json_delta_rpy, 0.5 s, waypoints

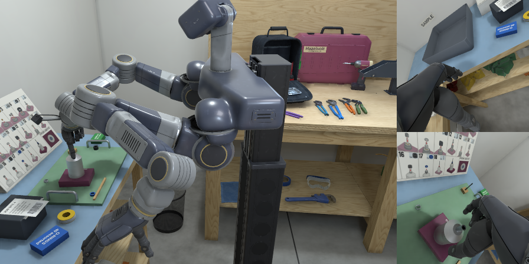R 550 -152 145, 0 0 -100, 37 -93 0, 52, tips 15 0 124, 15 91 126, 6 44 74, -10 40 66, -22 39 59. L 296 407 183, 0 0 -100, -100 0 0, 96, tips 15 12 123, 21 -106 124, 4 -106 125, -13 -107 122, -28 -104 102. Base. Camera 180 924 699, -8 -90 -42, -100 9 1

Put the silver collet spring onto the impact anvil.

{"right": {"position": {"x": 47.0, "y": 1.1, "z": -8.5}, "rotation": {"roll": -0.5, "pitch": 0.2, "yaw": 9.8}, "grip": 0.21, "thumb": {"thumb_x": 2.6, "thumb_y": 25.0, "thumb_z": -18.1}, "index": {"index_x": 2.4, "index_y": -21.0, "index_z": -18.2}, "middle": {"middle_x": 0.0, "middle_y": 0.0, "middle_z": -0.1}, "ring": {"ring_x": 0.0, "ring_y": -0.1, "ring_z": 0.0}, "little": {"little_x": 0.0, "little_y": 0.3, "little_z": -0.2}}, "left": {"position": {"x": -0.1, "y": 0.1, "z": -0.1}}, "base": {"forward": -0.1, "left": 0.0, "turn_left": 0.0}}
